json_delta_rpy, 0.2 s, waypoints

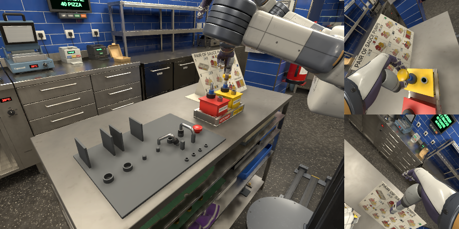R 622 -125 446, 0 0 -100, 100 0 0, 96, tips 15 -12 123, 21 106 124, 4 106 125, -13 107 122, -28 104 102. L 470 -37 188, -1 -1 -100, -33 95 -1, 33, tips 13 -22 124, 24 -69 125, 6 -70 125, -10 -43 56, -22 -41 51. Base. Camera 199 843 421, 50 -74 -45, -83 -56 0

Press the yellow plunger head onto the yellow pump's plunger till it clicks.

{"right": {"position": {"x": 0.8, "y": -0.1, "z": -0.8}}, "left": {"position": {"x": -0.1, "y": 0.4, "z": -3.0}, "rotation": {"roll": -0.1, "pitch": 0.1, "yaw": -0.1}, "grip": 0.40, "thumb": {"thumb_x": 0.0, "thumb_y": 3.0, "thumb_z": 0.0}, "index": {"index_x": 0.0, "index_y": -4.0, "index_z": 0.0}, "middle": {"middle_x": 0.0, "middle_y": -4.0, "middle_z": 0.0}, "ring": {"ring_x": -0.2, "ring_y": -0.1, "ring_z": 0.5}, "little": {"little_x": 0.4, "little_y": 0.0, "little_z": -0.1}}, "base": {"forward": 0.1, "left": 0.3, "turn_left": 0.0}}
